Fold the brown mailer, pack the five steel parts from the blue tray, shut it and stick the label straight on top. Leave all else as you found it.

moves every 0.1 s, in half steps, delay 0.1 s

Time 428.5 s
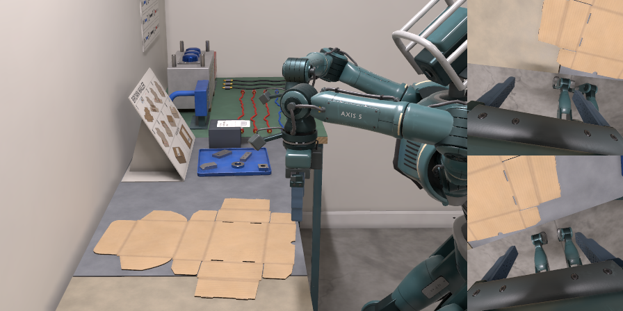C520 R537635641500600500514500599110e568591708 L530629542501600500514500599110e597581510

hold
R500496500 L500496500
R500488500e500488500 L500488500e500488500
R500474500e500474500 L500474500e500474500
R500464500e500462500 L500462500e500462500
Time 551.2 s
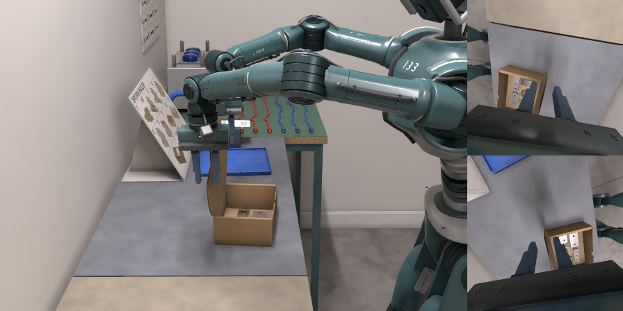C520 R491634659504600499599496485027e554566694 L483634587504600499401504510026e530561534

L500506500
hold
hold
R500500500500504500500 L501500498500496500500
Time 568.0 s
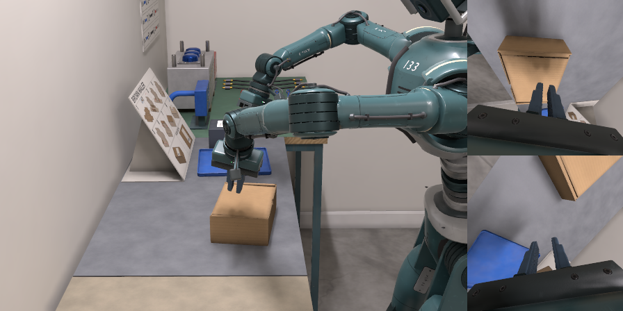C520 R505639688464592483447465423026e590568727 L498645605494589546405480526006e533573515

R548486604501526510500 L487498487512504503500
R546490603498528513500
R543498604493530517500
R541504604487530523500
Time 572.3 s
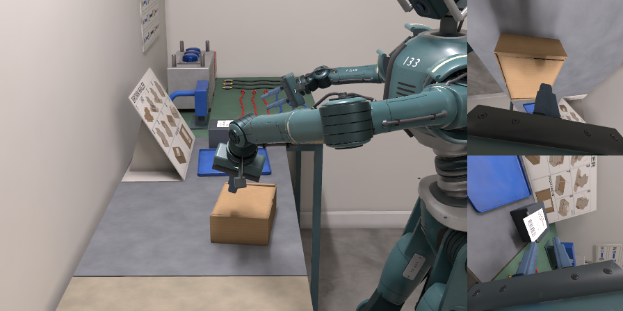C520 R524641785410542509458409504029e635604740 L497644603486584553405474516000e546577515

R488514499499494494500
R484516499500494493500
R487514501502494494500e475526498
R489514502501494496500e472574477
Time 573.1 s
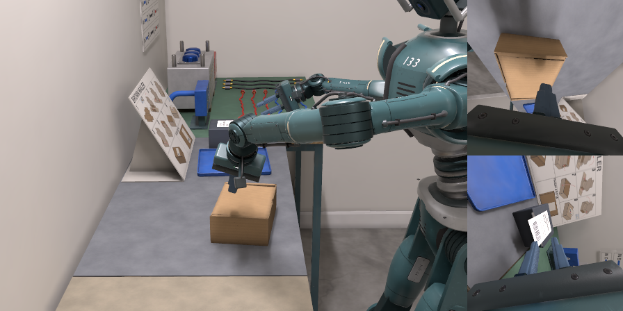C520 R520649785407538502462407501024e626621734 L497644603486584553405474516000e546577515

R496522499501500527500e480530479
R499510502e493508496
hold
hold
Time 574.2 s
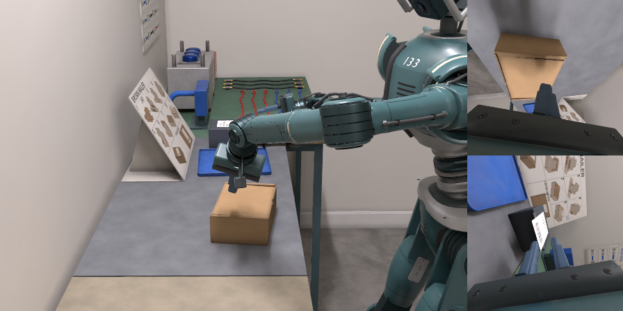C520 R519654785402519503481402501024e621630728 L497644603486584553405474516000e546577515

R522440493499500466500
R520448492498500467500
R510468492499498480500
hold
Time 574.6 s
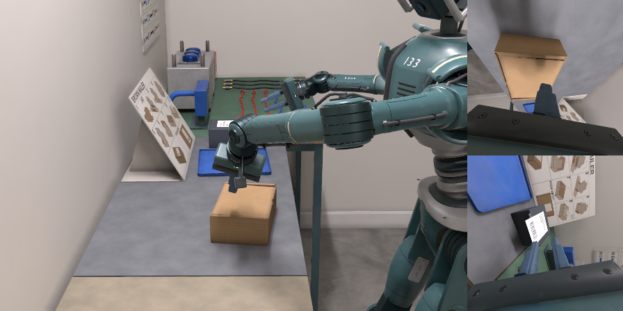C520 R524643785409541503459409501024e633611738 L497644603486584553405474516000e546577515

R500500500
hold
hold
Re502478508
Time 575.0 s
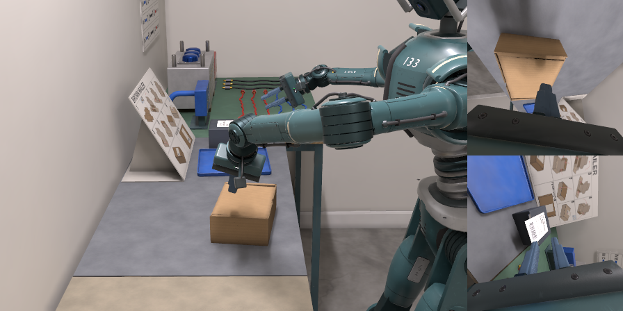C520 R524641784410544502456410501024e633608739 L497644603486584553405474516000e546577515

Re503458514
R498502499e499454516
Re498458513
Re497460512
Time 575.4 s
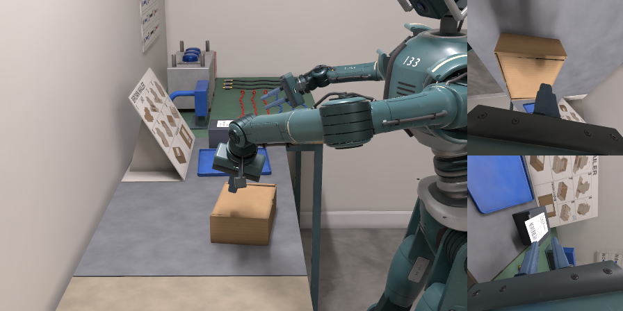C520 R524641784410544502456410501024e633601742 L497644603486584553405474516000e546576515

Re496462509
R498502499498500499500e492464509
Re489464509
Re490470508
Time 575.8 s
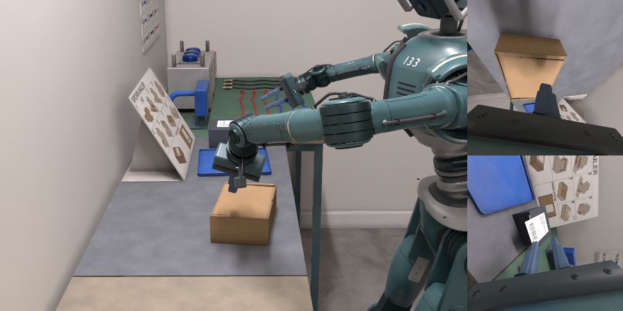C520 R524641784410544502456410502024e632593744 L497644603486584553405474516000e546576515

R501502498e491474506
Re491474506
Re488476507
R498502499e487476505
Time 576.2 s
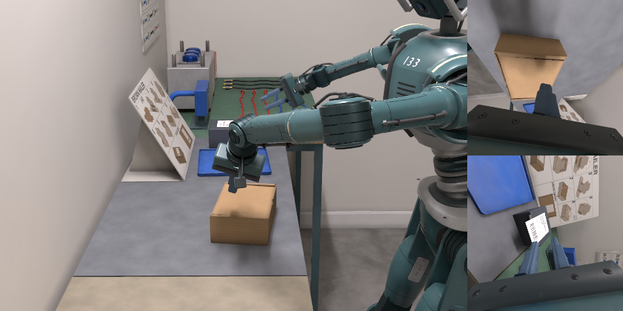C520 R524641784410544503456410501024e630586746 L497644603486584553405474516000e546577515

R498500499e487478505
Re489480505
R499502497e489482505
Re489482505
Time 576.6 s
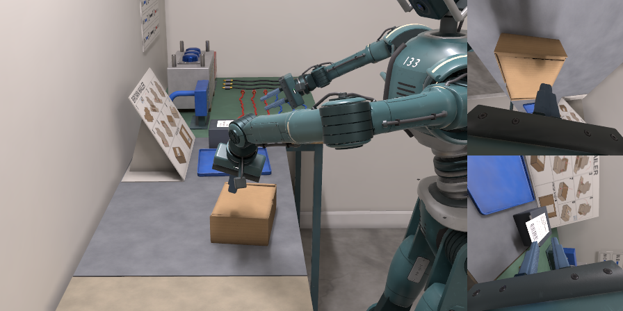C520 R524641784410544503456410501024e628582746 L497644603486584553405474516000e546577515

hold
R500502500
hold
hold
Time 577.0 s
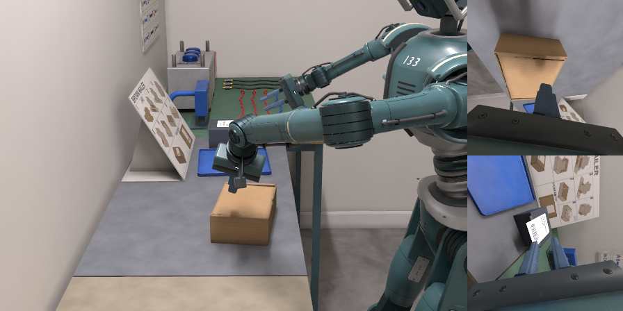C520 R524641784410544503456410501024e626580746 L497644603486584553405474516000e546576515

R502502501498500499500
hold
hold
R494518501501500510500
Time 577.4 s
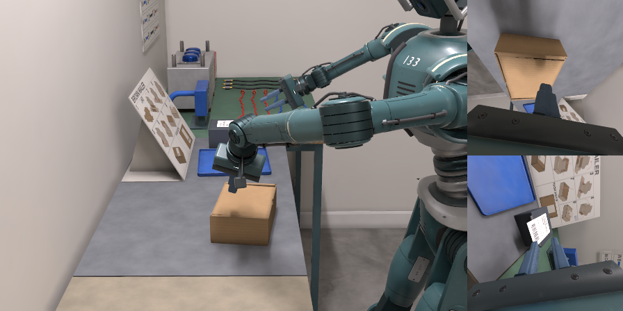C520 R524642784410544503456410502024e626580746 L497644603486584553405474516000e546576515

R489534502499500519500
R483540503499500523500
R485540504502500523500
R486536507503502524500
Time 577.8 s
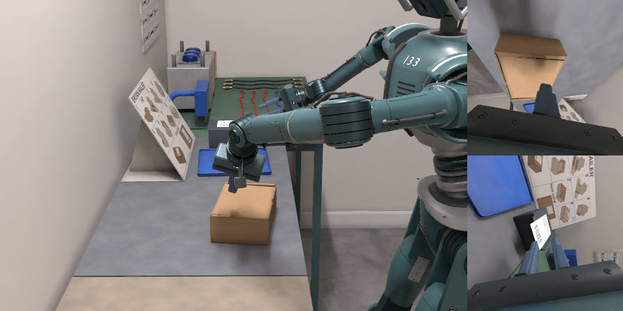C520 R521649784405532502468405502024e619583747 L497644603486584553405474516000e546576515

R484540509501504527500
R478544507502504530500
R474538502501502527500
R468526500500502522500
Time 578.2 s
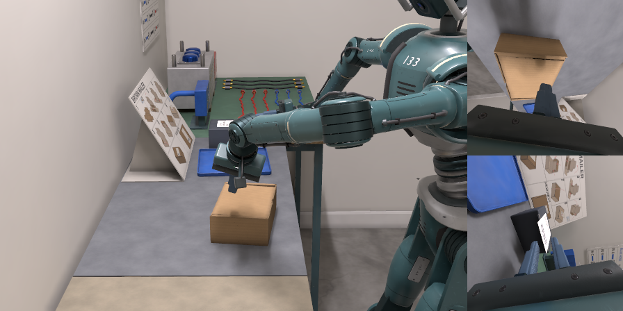C520 R517657786401513503487401500024e597589744 L497644603486584553405474516000e546576515

R466514501498502513500e475560476
R466506501498502506476e490540486
R476502503
hold
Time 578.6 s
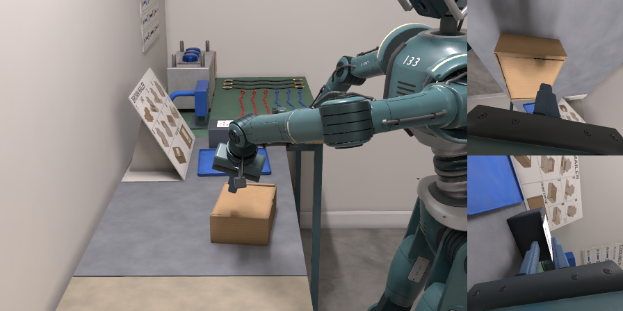C520 R510659786400504503496400501019e590603739 L497644603486584553405474516000e546576515

R498500499500500500500
R501506498
hold
hold
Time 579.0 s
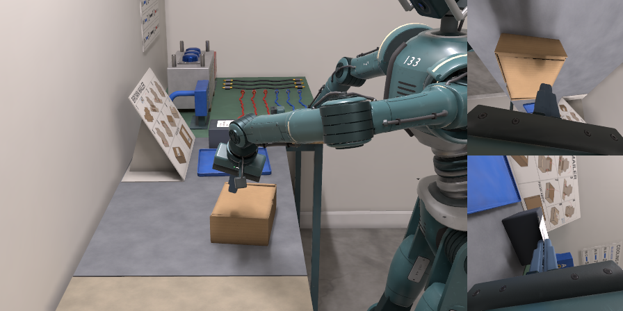C520 R509658786400502504498400500000e589604738 L497644603486584553405474516000e546576515

R503502499
R508490498
R513470499e538454526
R519450501e555444530
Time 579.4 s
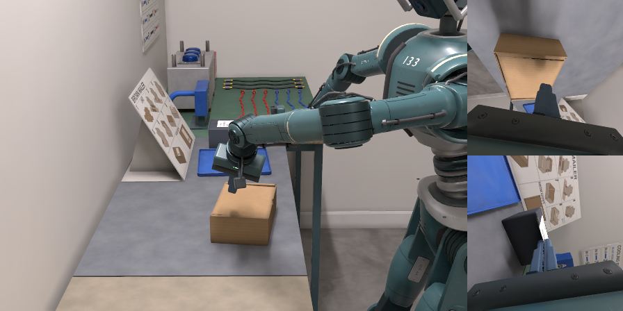C520 R511656786400504504496400500000e593598741 L497644603486584553405474516000e546576515

R519438501e561442527
R520432499e569444522
R516444498
R508472498
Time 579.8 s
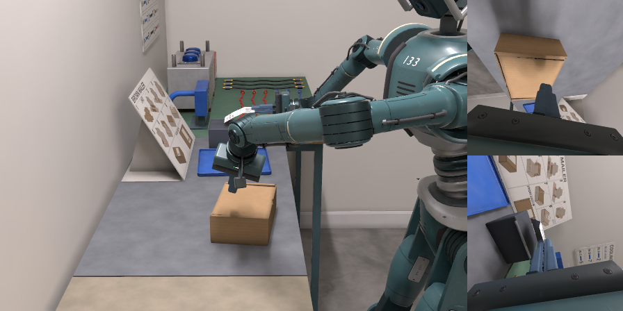C520 R515642786400504504496400501000e606587746 L497644603486584553405474516000e546576515

hold
hold
hold
hold
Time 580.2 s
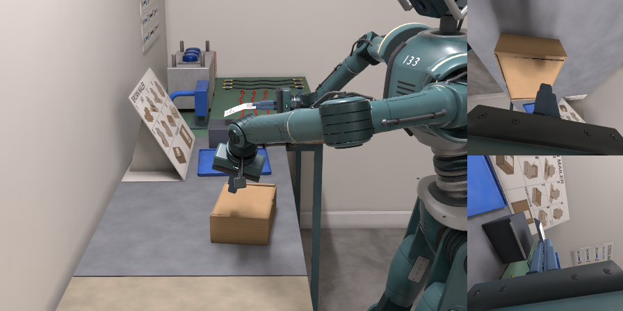C520 R515642786400504504496400501000e606587746 L497644603486584553405474516000e546576515

R501500452
R500502403500502500500
R501498380
R500500377500502500500
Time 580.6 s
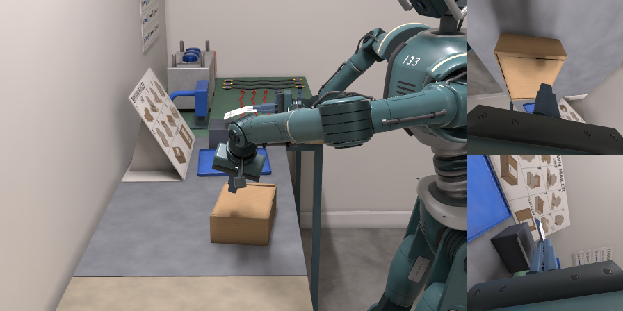C520 R515642773400504505496400501000e611584747 L497644603486584553405474516000e546576515

R501502380500502500500
R499502379500502500500
R501500380501502498500
R499500379500502500500
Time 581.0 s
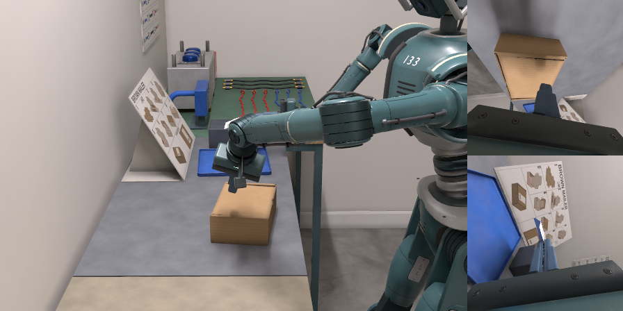C520 R515642744400504507496400501000e616581747 L497644603486584553405474516000e546576515

R500502382500502500500
R500502382
R500502382500502500500
R500502382e435528493
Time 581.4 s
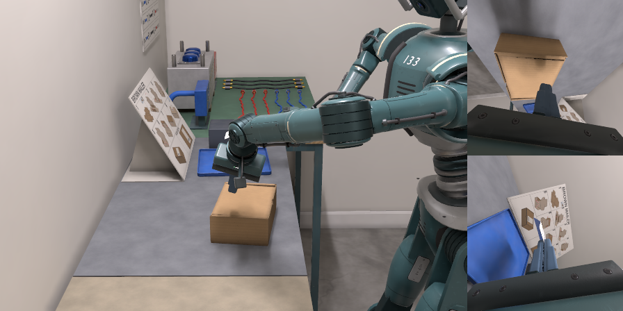C520 R516643721400505509496400501000e611584747 L497644603486584553405474516000e546576515

R500502382500502500500e427534487
R498498381502502501500e418542479
R501504380501502498500
R501500380500502500500
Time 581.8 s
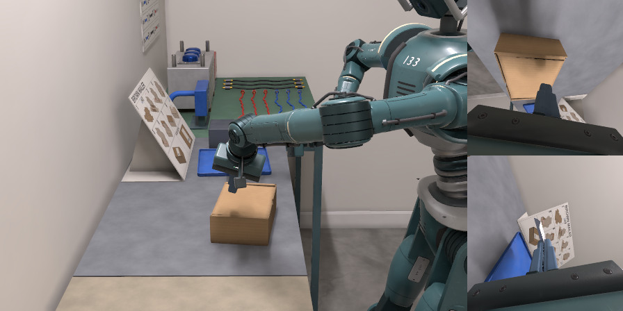C520 R516643692401505511495400501000e591595742 L497644603486584553405474516000e546576515

R500502382500504500500
R500502382e409564431
R500500382500502500500e414562420
R500500382500502500500e424564408
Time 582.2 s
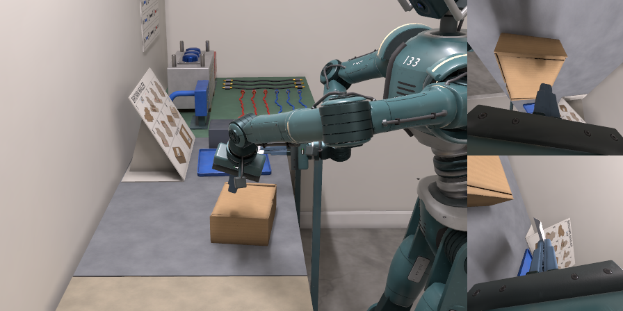C520 R516643670401505513495400501000e577605732 L497644603486584553405474516000e546576515

R500502382498504499500e434562400
R502502383e443556394 L499500504
R501500380500502500500e452552388 L502504526
R500502382500502500500e463546386 L503508550
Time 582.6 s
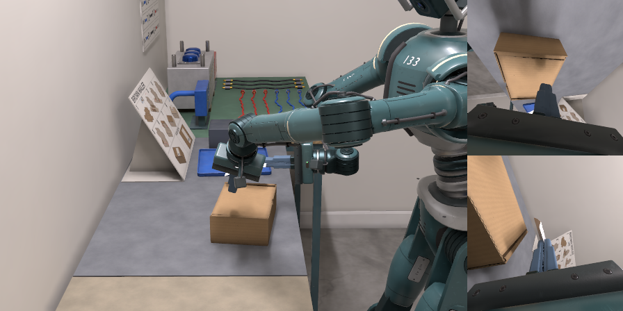C520 R516644641401505515495400501000e560621704 L497644605486584553405474516000e545576517

R501510387498502499500e475540387 L504510563
R498520400499502497500 L504510563
R494540438499502494500 L504508563502502501500
R491552477499500494500 L504508558
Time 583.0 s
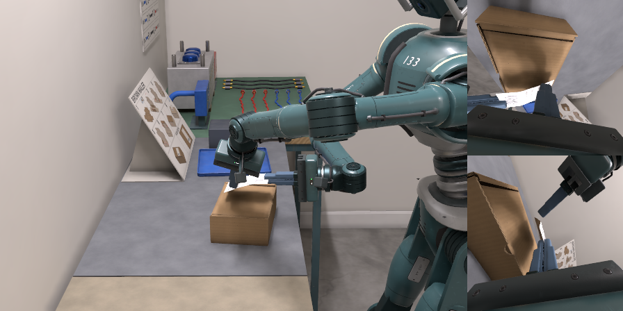C520 R516647622402506517494400501000e557627686 L497646616486584553405475516000e542577525

R494540498 L503506538
hold
hold
hold
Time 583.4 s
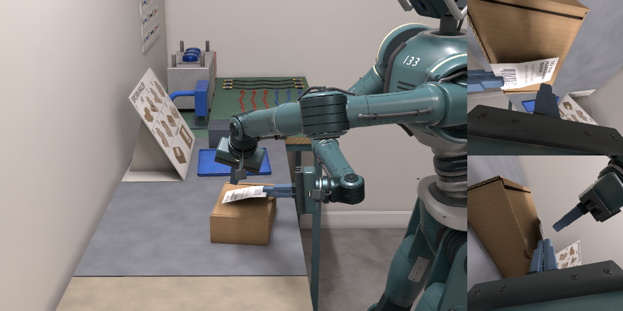C520 R515653621402508517492400502000e559631683 L498647623486584553405474516000e539578531

hold
R500500500
R498506499499500497500 L498512499
R494516498498498492500 L494538498500498500500
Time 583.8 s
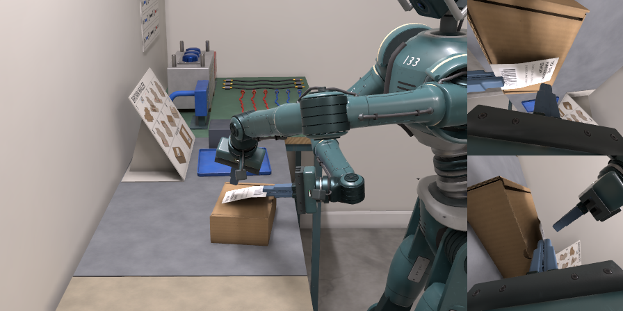C520 R515653621402509517492400502000e559630683 L498647623486583553405474517000e539578531

R494518498 L493548500
R496510499499500497500 L497538501
L500528500
L500526500
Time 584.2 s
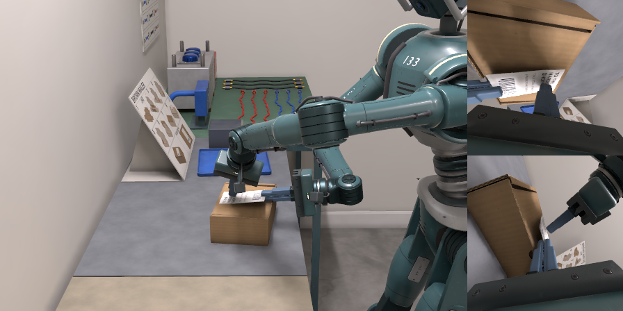C520 R514656620402512516488401502000e560631683 L497656623486584553405474516000e539582532

L500520500
L500516500
hold
hold
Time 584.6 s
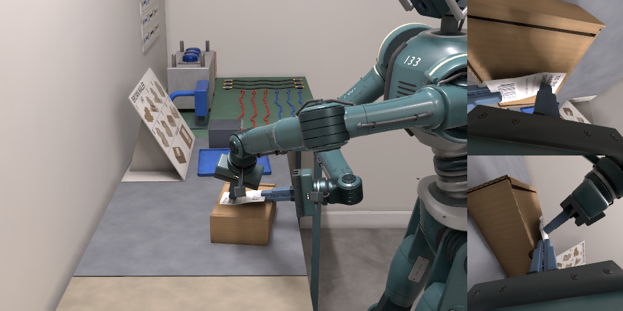C520 R514656620402512516488401502000e560631683 L497657623486583554405473516000e539584532

R500500500500500500510
hold
hold
R500500500
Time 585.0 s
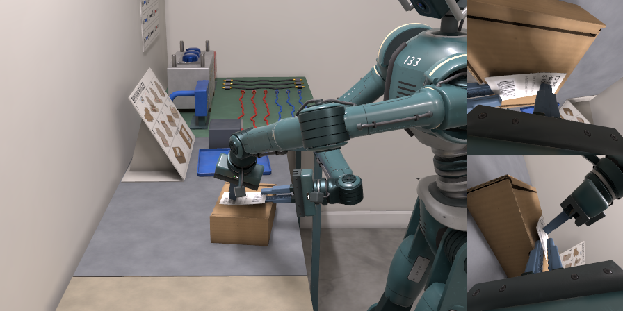C520 R514656620402512517488401502010e560631683 L497657623486583554405473516000e539584532

R511500498
R529500496
R547490498498498496500e503504499
R552472509498496489500
